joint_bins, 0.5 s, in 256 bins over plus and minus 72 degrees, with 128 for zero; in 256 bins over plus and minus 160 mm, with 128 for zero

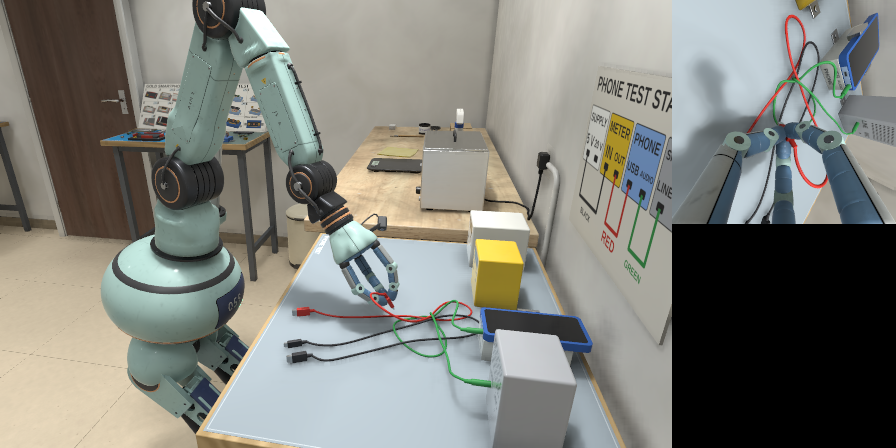R joints 19 10 136 -1 -15 50, 434 -166 57, 59 -24 -77, 25 -85 46, 0, tips 0 -6 145, 9 3 146, -8 4 145. Torso joints 214. Base. Camera 510 -870 489, -21 90 -38, 97 22 -2

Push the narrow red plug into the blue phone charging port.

121 147 129 146 74 159 1 128 128 128 127 129 128 128 128 128 128 128 128 128
